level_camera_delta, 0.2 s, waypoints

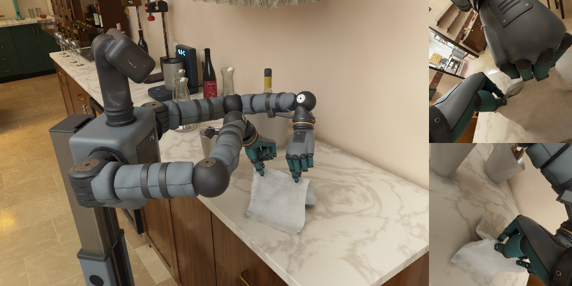R 113 580 955, 23 96 -14, 47 2 88, 0, tips 14 37 125, 17 51 126, 6 46 62, -10 43 56, -22 42 51. L 211 579 907, 13 99 -10, 45 3 89, 0, tips 16 -41 126, 17 -56 127, 7 -45 62, -10 -43 56, -22 -42 51. Camera 716, -3 45 89, 100 6 0

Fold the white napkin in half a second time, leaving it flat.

R488475469498501500500t506537481i508464479m500500500r500500500l500500500 L488476469498500501500t501479492i503525490m500501500r500500500l500500501
